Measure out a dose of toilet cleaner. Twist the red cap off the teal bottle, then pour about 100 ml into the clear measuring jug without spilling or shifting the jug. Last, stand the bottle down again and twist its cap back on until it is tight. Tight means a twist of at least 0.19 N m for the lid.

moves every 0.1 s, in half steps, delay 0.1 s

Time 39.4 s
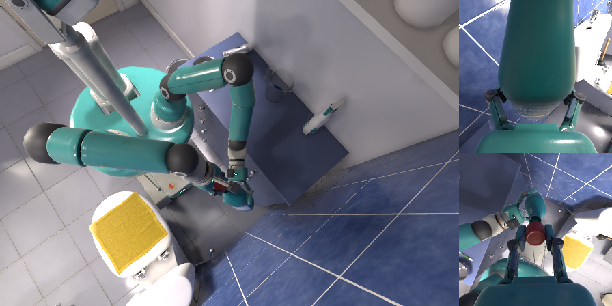C575 R503676270539591488460505408034e409625287 L522721260502527404408539509082e515642351

hold
hold
hold
hold
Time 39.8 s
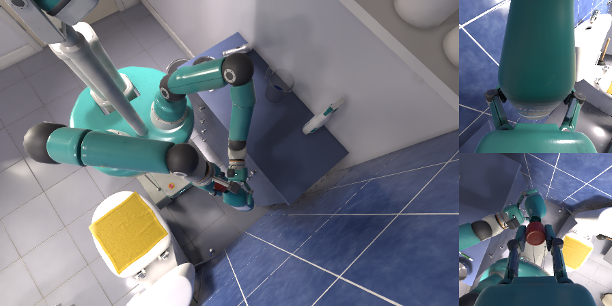C575 R503676270539591488460505408034e409625287 L522721260502527404408539509082e515642351

hold
hold
R502510499492502488500
R504524500487502475500
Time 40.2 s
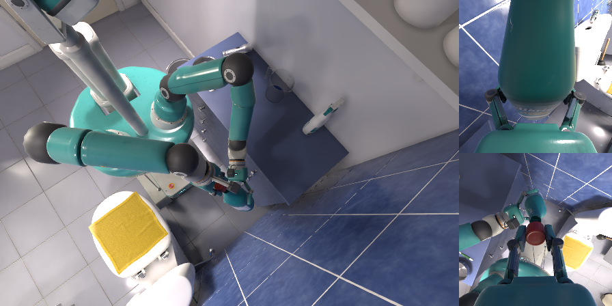C575 R504676270540591487460504409034e409625287 L522721260502527404408539509082e515642351

R503530501485502472500
R502526504488502473500
R503520503492500482500
R504514500
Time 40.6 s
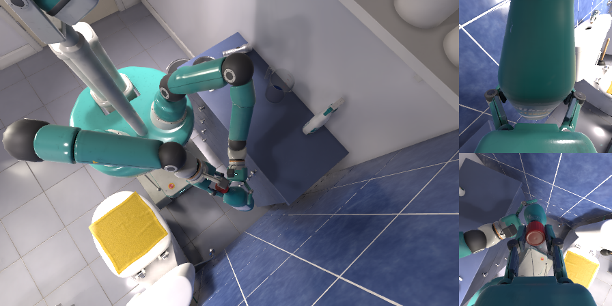C575 R505682270555581479459504409034e402623287 L522721260501527404408539509082e515642351

R505506498
R507500497
R505496498501500502500
R505494498502500505500
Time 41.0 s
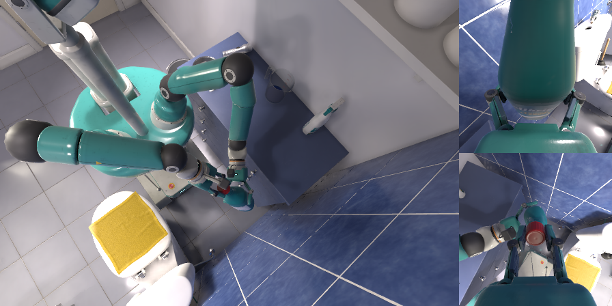C575 R506684269557579478460504409034e402623287 L522721260502527404408539509082e515642350

R505496498507500515500
R504502498511500524500
R504506500511500526500 L499496503498502496500
R503506501511498524500 L499496503
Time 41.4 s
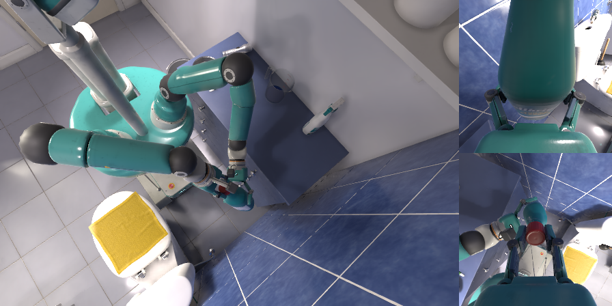C575 R507685269546587483459504409034e408625286 L522721260501527404408539509082e515642351

R501502502507498515500
hold
hold
hold
